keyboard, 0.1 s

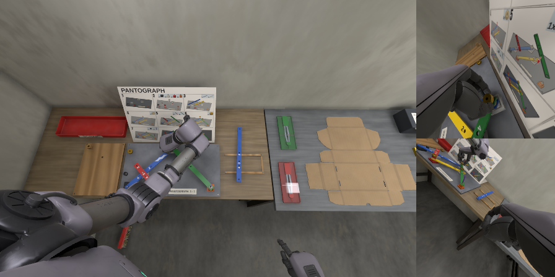R 273 773 -137, 0 100 0, -18 0 98, 0, tips 33 78 95, 26 110 121, 5 40 64, -11 37 59, -27 36 54. L -177 887 322, 1 100 0, 100 -1 10, 17, tips 14 -30 124, 22 -63 125, 5 -61 125, -12 -43 56, -28 -40 51. Base. Head 35 68. Camera 939, 0 93 38, 100 0 0

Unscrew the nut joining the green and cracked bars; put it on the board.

L> r1 q10 x15
